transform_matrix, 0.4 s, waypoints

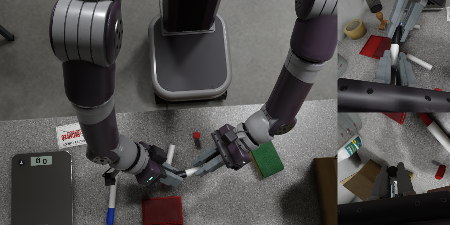R 577 -133 137, 35 63 -70, -73 -29 -63, 17. L 558 -69 135, 44 -77 -47, -88 -27 -40, 16. Camera 547 -145 968, -15 1 -99, 7 100 0
right matrix: 0.590 -0.726 0.353 0.577 -0.726 -0.286 0.625 -0.133 -0.353 -0.626 -0.696 0.137; gripper: 0.017
left matrix: -0.179 -0.879 0.443 0.558 -0.586 -0.266 -0.766 -0.069 0.791 -0.396 -0.467 0.135; gripper: 0.016

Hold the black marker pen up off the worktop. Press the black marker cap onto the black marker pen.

right matrix: 0.593 -0.725 0.351 0.578 -0.723 -0.289 0.627 -0.139 -0.353 -0.626 -0.695 0.137; gripper: 0.000
left matrix: -0.178 -0.881 0.438 0.558 -0.576 -0.267 -0.772 -0.072 0.798 -0.390 -0.460 0.135; gripper: 0.000
